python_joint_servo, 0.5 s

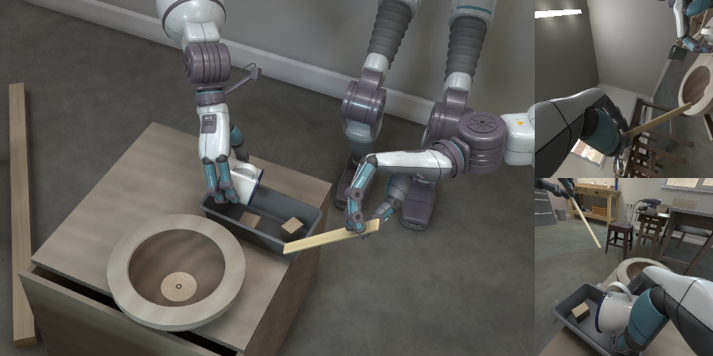R joints 22 62 -18 119 42 -34 45, 543 -303 481, -4 38 -92, 100 3 -3, 74, tips 22 10 153, 30 106 154, 6 104 155. L joints 92 47 -86 116 -36 -29 56, 744 -19 674, 81 -21 -54, -13 84 -52, 0, tips 23 -48 153, 29 -68 154, 6 -65 153. Torso joints 241. Camera 1464 14 1483, -68 -18 -71, -31 95 5
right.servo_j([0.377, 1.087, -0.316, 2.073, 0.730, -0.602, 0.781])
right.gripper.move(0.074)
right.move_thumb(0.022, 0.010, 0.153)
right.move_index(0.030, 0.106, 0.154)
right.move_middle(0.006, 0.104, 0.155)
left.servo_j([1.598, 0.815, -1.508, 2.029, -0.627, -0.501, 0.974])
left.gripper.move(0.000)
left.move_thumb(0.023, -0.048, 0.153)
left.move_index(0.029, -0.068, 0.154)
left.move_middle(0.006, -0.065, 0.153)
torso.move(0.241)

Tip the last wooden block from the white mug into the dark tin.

right.servo_j([0.449, 0.888, -0.367, 2.179, 0.267, -1.044, 0.873])
right.gripper.move(0.060)
right.move_thumb(0.024, 0.039, 0.150)
right.move_index(0.030, 0.087, 0.153)
right.move_middle(0.006, 0.095, 0.153)
left.servo_j([1.443, 0.931, -1.458, 2.145, -0.683, -0.555, 1.138])
left.move_thumb(0.022, -0.069, 0.145)
left.move_index(0.029, -0.056, 0.150)
left.move_middle(0.007, -0.058, 0.150)
